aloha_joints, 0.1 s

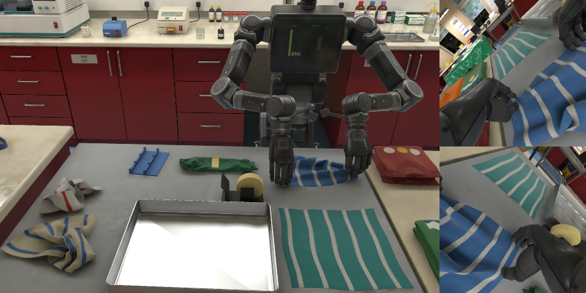R joints 57 19 -50 76 37 -84 35, 579 -118 824, -24 -2 -97, 97 7 -24, 60, tips 15 10 124, 21 85 125, 4 84 125, -13 84 121, -28 86 109. L joints 54 26 -60 94 23 -75 53, 569 97 828, 7 0 -100, -100 5 -7, 0, tips 20 -48 121, 23 -60 127, 4 -53 124, -13 -49 122, -27 -51 110. Torso joints 277. Base. Camera 1604 -273 1520, -86 -5 -51, -5 100 0
[0.943, 0.461, -1.053, 1.637, 0.406, -1.305, 0.933, 0.00, 0.020, -0.048, 0.121, 0.023, -0.060, 0.127, 0.004, -0.053, 0.124, -0.013, -0.049, 0.122, -0.027, -0.051, 0.110, 1.000, 0.335, -0.873, 1.326, 0.645, -1.472, 0.605, 0.62, 0.015, 0.010, 0.124, 0.021, 0.085, 0.125, 0.004, 0.084, 0.125, -0.013, 0.084, 0.121, -0.028, 0.086, 0.109, 0.277, 0.000, 0.000, 0.000]

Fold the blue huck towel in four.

[0.969, 0.426, -1.048, 1.532, 0.409, -1.246, 0.892, 0.00, 0.020, -0.074, 0.106, 0.019, -0.034, 0.116, 0.005, -0.045, 0.120, -0.013, -0.049, 0.122, -0.027, -0.051, 0.110, 1.045, 0.285, -0.873, 1.178, 0.649, -1.422, 0.545, 0.66, 0.015, 0.010, 0.124, 0.021, 0.088, 0.125, 0.004, 0.087, 0.126, -0.012, 0.084, 0.121, -0.028, 0.086, 0.109, 0.276, 0.000, 0.000, 0.000]
